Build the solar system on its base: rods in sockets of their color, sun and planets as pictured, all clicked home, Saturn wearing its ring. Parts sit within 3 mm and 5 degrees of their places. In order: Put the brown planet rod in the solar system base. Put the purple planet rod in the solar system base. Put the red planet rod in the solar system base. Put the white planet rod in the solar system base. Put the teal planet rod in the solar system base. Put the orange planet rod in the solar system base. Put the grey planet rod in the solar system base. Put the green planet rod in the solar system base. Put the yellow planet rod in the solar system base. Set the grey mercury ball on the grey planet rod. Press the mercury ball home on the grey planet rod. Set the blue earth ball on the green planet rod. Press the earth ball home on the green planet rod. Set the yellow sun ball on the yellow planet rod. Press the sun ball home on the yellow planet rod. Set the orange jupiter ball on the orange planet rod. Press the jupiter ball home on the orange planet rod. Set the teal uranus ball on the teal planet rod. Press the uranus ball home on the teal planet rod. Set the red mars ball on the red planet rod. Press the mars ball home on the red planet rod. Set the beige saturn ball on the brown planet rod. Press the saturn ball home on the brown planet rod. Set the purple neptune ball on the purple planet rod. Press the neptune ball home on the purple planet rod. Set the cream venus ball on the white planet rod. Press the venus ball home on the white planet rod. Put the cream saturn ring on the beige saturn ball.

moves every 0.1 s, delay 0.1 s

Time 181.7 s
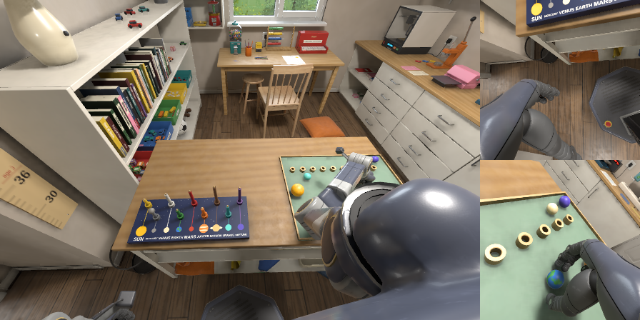C548 R633678374500600500591500542046t515517624i523577626m506577625r490540566l479539560e555625306 L436651242531585457550447432096t515512623i521394624m504394625r487393622l472396602e470628190 E474548

hold
Rt500504500i500496500m500496500
Rt500505500i500495500
Ri500495500m500495500
Rt500504500i500495500m500495500
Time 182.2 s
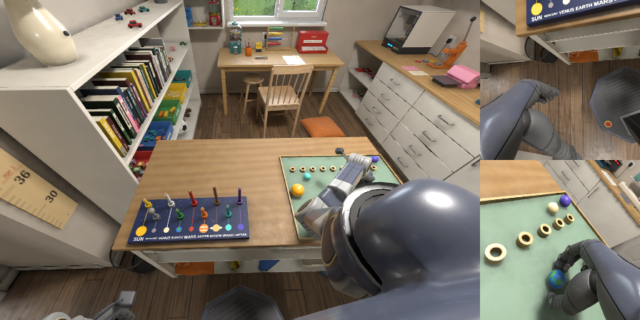C548 R633678374500600500591500542038t515520624i523573626m506574625r490540566l479539560e555625306 L436651242531585457550447432096t515512623i521394624m504394625r487393622l472396602e470628190 E474548

Rt500503500i500495500
Rt500503500i500494500m500496500
Rt500503500i500494500m500496500
Rt500504500i500494500m500496500
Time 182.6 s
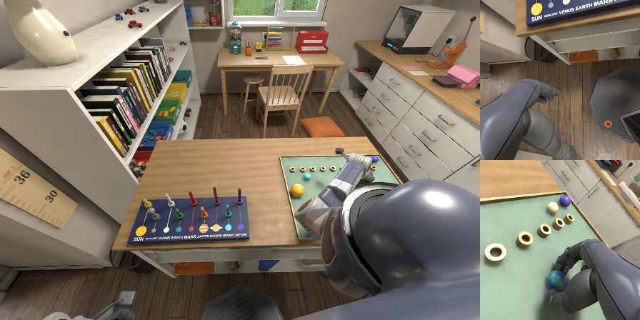C548 R633678374500600500591500542029t515524624i523567626m506568625r490540566l479539560e555625306 L436651242531585457550447432096t515512623i521394624m504394625r487393622l472396602e470628190 E474548

Rt500499500i500499500m500496500
Rm500495500
Rt501503500i500497499m500499500
Rt501509499i500494499m500499499r500500498l500501498
